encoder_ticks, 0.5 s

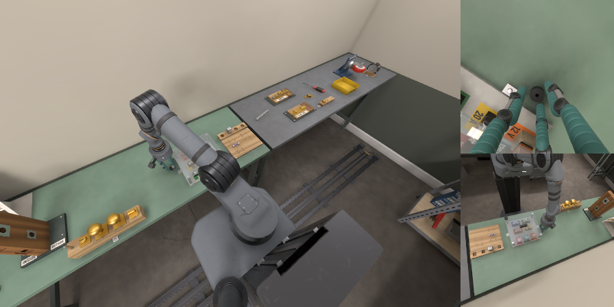R joints -9 -11 60 96 -7 28 22, 585 153 15, 0 0 -100, 18 98 0, 40. Torso joints 826. Base. Camera -1 129 840, 47 -32 -82, -56 -83 0
1950,1927,2729,3142,1973,2366,2298,40,826,0,0,2048

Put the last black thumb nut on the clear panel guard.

1947,1929,2740,3143,1966,2346,2316,0,826,0,0,2048
